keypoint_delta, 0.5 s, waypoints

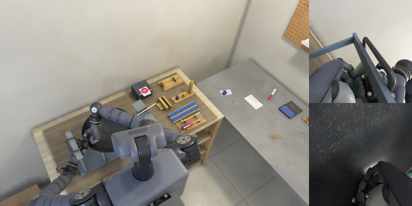R -368 1310 739, -71 51 -48, 69 64 -33, 0, tips 17 35 106, 19 53 107, 6 44 66, -10 41 59, -21 40 54. L -371 1314 745, 79 -37 48, 52 -1 -86, 0, tips 18 -37 107, 19 -55 109, 7 -44 68, -10 -41 60, -22 -41 55. Base. Camera 1478, 1 78 62, 100 -2 0

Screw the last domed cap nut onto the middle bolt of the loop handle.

R502500499501499498495507516t500499500i500501500m500500499r500500500l501500499 L501500500t500497498i500502499m500500500r500500500l500500500 B500500500
